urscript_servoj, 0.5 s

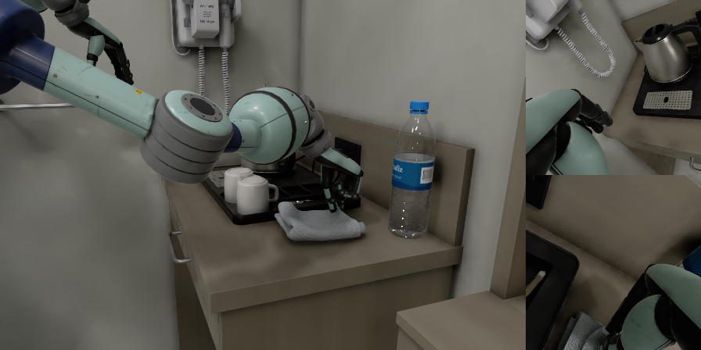R joints 37 50 -28 69 25 -72 60, 602 -576 839, -1 2 -100, 58 -82 -3, 0, tips 15 37 125, 17 52 126, 6 43 70, -10 40 61. L joints 101 8 -87 107 -116 96 -84, 483 -84 1092, 0 0 -100, -100 0 0, 96, tips 15 12 123, 21 -106 124, 4 -106 125, -13 -107 122. Torso joints 426. Camera -191 -787 1135, 86 42 -27, 44 -90 0
servoj([0.6472, 0.8718, -0.4920, 1.2110, 0.4426, -1.2619, 1.0455]) # right
rq_move(255) # right
set_thumb([0.015, 0.037, 0.125]) # right
set_index([0.017, 0.052, 0.126]) # right
set_middle([0.006, 0.043, 0.070]) # right
set_ring([-0.010, 0.040, 0.061]) # right
servoj([1.7562, 0.1409, -1.5249, 1.8599, -2.0300, 1.6792, -1.4580]) # left
rq_move(0) # left
set_thumb([0.015, 0.012, 0.123]) # left
set_index([0.021, -0.106, 0.124]) # left
set_middle([0.004, -0.106, 0.125]) # left
set_ring([-0.013, -0.107, 0.122]) # left
set_torso([0.426])

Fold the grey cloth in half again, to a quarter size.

servoj([0.6526, 0.8687, -0.4927, 1.2124, 0.4409, -1.2679, 1.0456]) # right
set_thumb([0.016, 0.050, 0.122]) # right
set_index([0.019, 0.040, 0.122]) # right
set_middle([0.006, 0.043, 0.064]) # right
set_ring([-0.010, 0.042, 0.056]) # right
